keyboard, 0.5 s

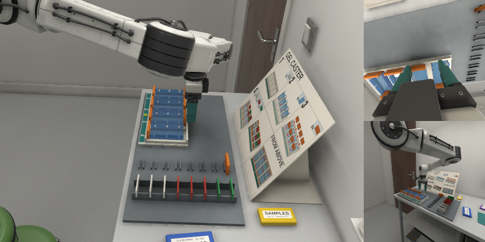R 58 619 957, -1 100 0, 0 0 -100, 70. Base. Camera 707, 3 57 82, 100 -5 0

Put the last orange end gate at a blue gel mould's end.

> d51 s89
